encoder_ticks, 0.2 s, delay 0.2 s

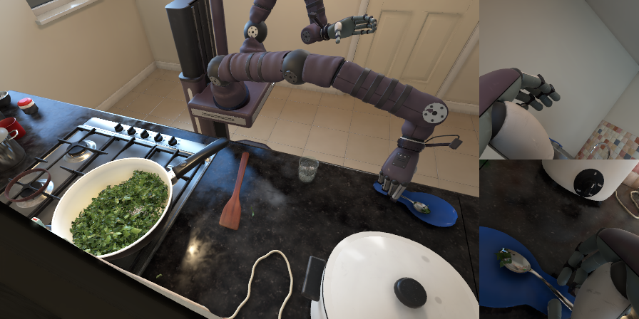R joints 11 60 -8 36 131 -77 -73, 744 -449 922, 17 -1 -99, -33 -94 -4, 8, tips 16 24 121, 16 60 123, 7 35 80, -9 32 70, -23 32 62. L joints 6 13 -9 141 135 82 -105, 509 67 1180, 46 -88 9, -79 -46 -41, 114, tips 15 24 137, 21 -109 141, 4 -109 141, -13 -110 136, -28 -111 118. Torso joints 526. Camera 508 -1010 1587, -30 60 -74, 92 38 -7
2170,2729,1958,2459,3539,1166,1221,8,16,24,121,16,60,123,7,35,80,-9,32,70,-23,32,62,2112,2198,1949,3658,3586,2983,850,114,15,24,137,21,-109,141,4,-109,141,-13,-110,136,-28,-111,118,526

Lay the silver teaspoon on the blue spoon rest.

2162,2704,1961,2475,3535,1157,1219,36,15,4,135,14,84,139,7,35,79,-9,32,69,-23,32,62,2112,2198,1949,3658,3586,2983,850,114,15,24,137,21,-109,141,4,-109,141,-13,-110,136,-28,-111,118,526
